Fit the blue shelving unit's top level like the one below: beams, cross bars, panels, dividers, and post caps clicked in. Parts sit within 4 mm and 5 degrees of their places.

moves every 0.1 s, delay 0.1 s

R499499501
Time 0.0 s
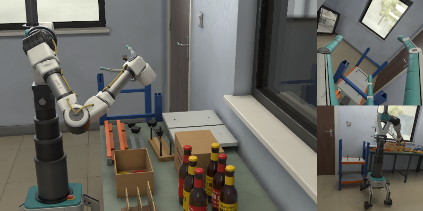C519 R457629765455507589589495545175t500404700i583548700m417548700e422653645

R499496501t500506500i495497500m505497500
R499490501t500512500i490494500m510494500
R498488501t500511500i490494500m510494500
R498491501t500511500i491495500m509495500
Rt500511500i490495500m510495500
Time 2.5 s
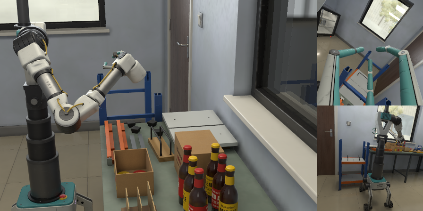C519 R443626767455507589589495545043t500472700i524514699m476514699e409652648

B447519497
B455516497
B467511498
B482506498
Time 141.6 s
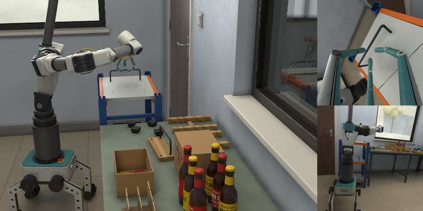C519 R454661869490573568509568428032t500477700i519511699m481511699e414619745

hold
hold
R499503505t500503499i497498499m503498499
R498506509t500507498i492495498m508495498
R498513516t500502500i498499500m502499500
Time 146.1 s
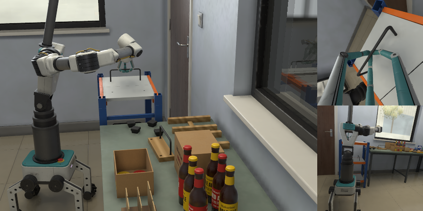C519 R453666876491573568510568428000t500494699i505503699m495503700e419620749

hold
R499501501
R499502500
R499503500
R499503501
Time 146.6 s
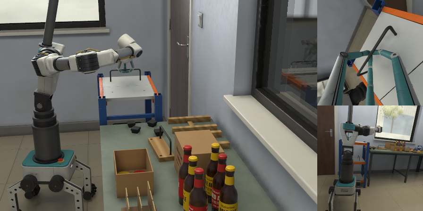C519 R453667876491573568510568428000t500494699i505503699m495503700e419620749

R498503502
R498503503m506496497
R498504504i494497498
R498505504
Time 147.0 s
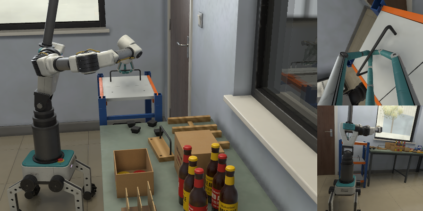C519 R453668876491573568510568428000t500494699i505503699m496503700e419621749

R499504504t500499499i499499499m501500499
Rt500490500i507504500m492505500
Rt500484500i513508500m486508500
Ri512507500m487508500
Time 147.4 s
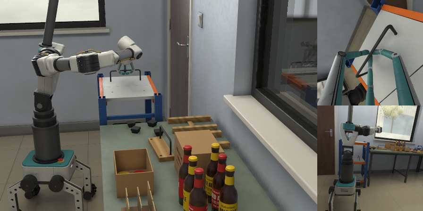C519 R453670877491573568510568428010t500487699i509505699m491506699e419621749

Ri507504500m493504500
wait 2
R499498500
R499495497
R500489492
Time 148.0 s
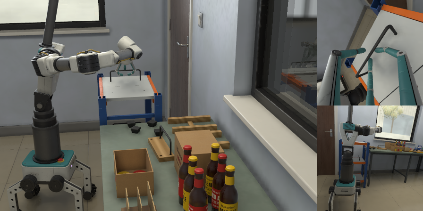C519 R453670877491573568510568428031t500478699i519511699m481511699e419621749

R501482485
R502476479
R502477480e486494487
R501481484
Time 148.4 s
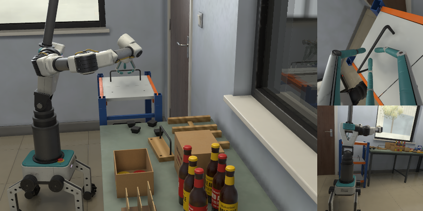C519 R454665873491573568510568428031t500478699i519511699m481511699e417621747

R500488491
hold
hold
hold
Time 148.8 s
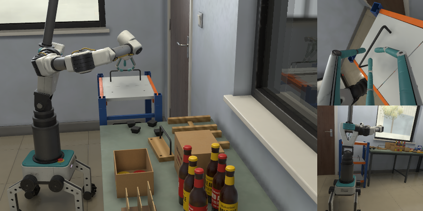C519 R454661868491573568510568428031t500478699i519511699m481511699e414619744

hold
R501500495500502500500t500502499i497498499m503498499
R503501487500504500500t500503499i496498499m504497499
R506503472500507500500t500501500i499499500m502499500
R509505459500510500500t500501500i498499499m502498499
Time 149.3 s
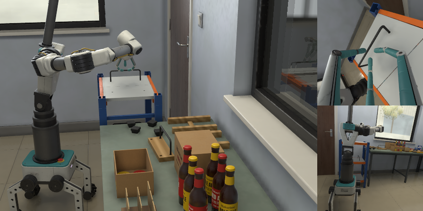C519 R455661867492573568509568428026t500480698i517510698m484510699e413619743

R512507447500513500500t500498501i502501501m497501501
R514507440500515500500e457513466
R515508436499516500500t500499501e455512468
R515508435499516500500e455513471
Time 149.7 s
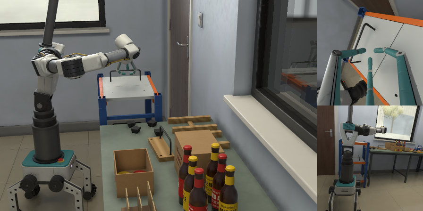C519 R459663851501572569499569428029t500479699i517510699m482510699e402623733

R515508435499516500500e457513475
R515508436499516500500
R514507439497516498500
R512506446494516496500
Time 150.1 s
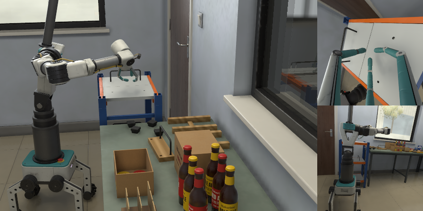C519 R466666828514573567485569429029t500479700i518510699m482510700e387627724

R509504457488516492500
R505502469482515488500
R501500481476515484500
R499500489471515482500
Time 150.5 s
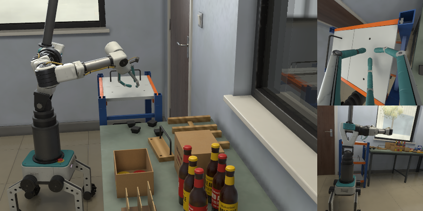C519 R470669811531577555477562426029t500479700i518510699m482510700e376629720

R499501492469516480500e505478506
R501501491469516479500e512475509
R504503483472517480500
R507504472477517481500
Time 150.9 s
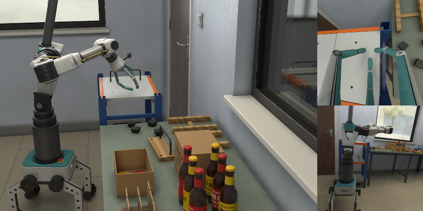C519 R472670804555581520473540412029t500479700i518510699m481510700e377622721

R511506459484518483500
R513507449490517486500
R515508441495517490500
R517508437499516494500
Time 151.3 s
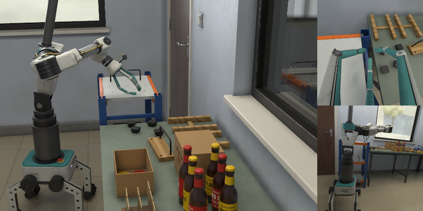C519 R476671791572569491462528412029t500479700i518510699m481510700e378621722

R518508436503515498500
R518507436506513500500
R518507435510512502500
R518507434512511502500
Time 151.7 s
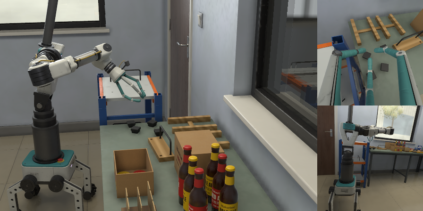C519 R482674768572566479449531420029t500479700i518510699m481510700e369628718

R518506433515510502500
R519506433517510502500
R519505432520509502500
R519506432521508502500
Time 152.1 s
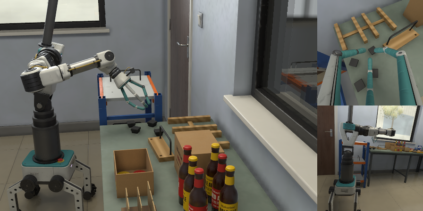C519 R488677746567572482438541433029t500479700i518510699m481510700e361633716

R518506432523508501500
R518506432523507501500
R518506432524507500500e510499501
R518506432524507499500e518498502
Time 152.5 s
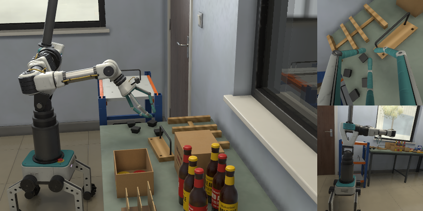C519 R494680723564577496432555452029t500479700i518510699m481510700e360635716

R516506436522507498500e523498504
R514505442520507498500e529500505
R511503455515506498500
R507501469510504498500
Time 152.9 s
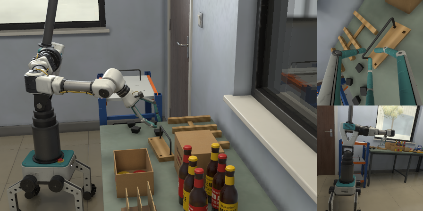C519 R500683702565575512429565473029t500479700i518510699m481510700e366635717

R504499484505503499500
hold
hold
hold
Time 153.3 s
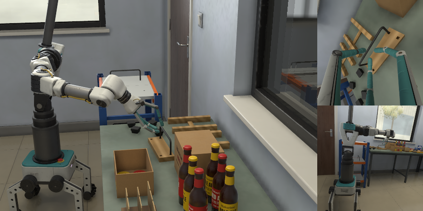C519 R502684694566573516429568482029t500479700i518510699m481510700e371635718

hold
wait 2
R498497502
hold
hold
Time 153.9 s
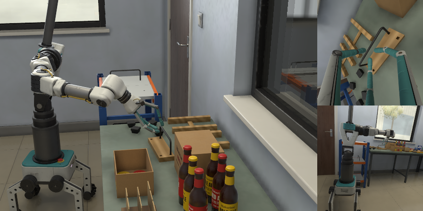C519 R502684694566573516429568482029t500479700i518510699m481510700e371635718

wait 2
R503503503
R507508505501499500500
R514516508
R519521510
